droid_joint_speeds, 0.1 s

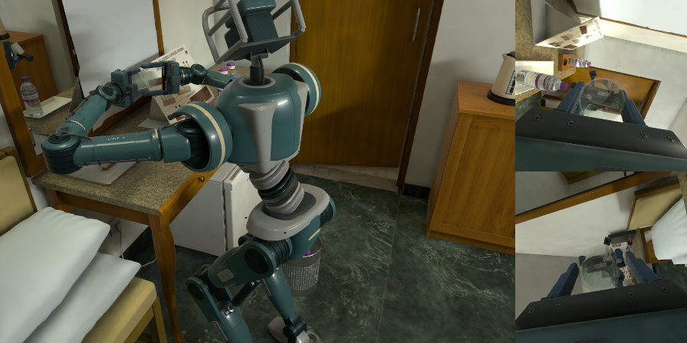R joints 60 35 -53 100 133 -29 32, 509 21 1082, 19 98 11, 1 11 -99, 85. L joints 91 57 -87 112 141 -13 38, 512 54 1088, 42 -90 -8, 0 -9 100, 61. Torso joints 308. Base. Camera -683 867 1580, 54 -66 -53, -77 -63 0

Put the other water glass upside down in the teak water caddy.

[0.00, 0.00, 0.00, 0.00, 0.00, 0.00, 0.00, 0.58, 0.00, 0.00, 0.00, 0.00, 0.00, 0.00, 0.00, 0.53, 0.000, 0.000, 0.000, 0.00]
